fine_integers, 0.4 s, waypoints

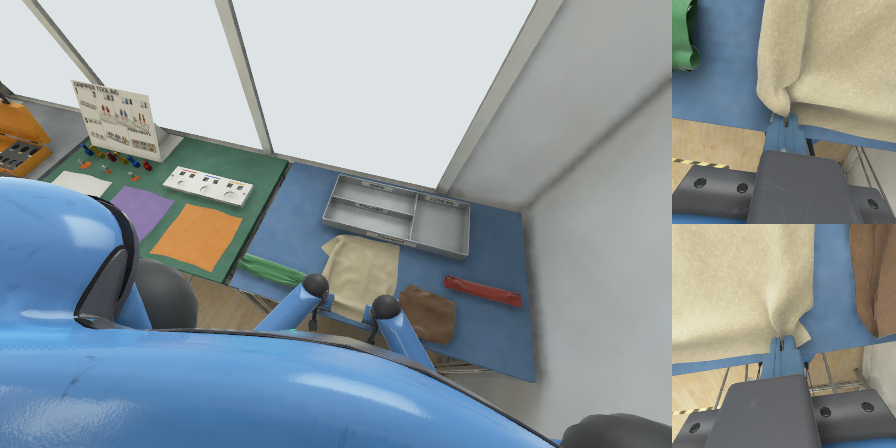R 277 -62 20, 1 0 -100, 0 -100 0, 3. L 278 135 21, 0 0 -100, 0 -100 0, 3. Base. Camera 95 20 932, 49 15 -86, 29 -96 0
27745,-6155,2005,-31373,21,-82,255,27790,13471,2063,31407,-12,27,293,0,0,0

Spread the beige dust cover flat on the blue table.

27768,-6161,2014,-31377,36,-80,0,27690,13577,2097,31410,-11,28,147,3,-4,-2
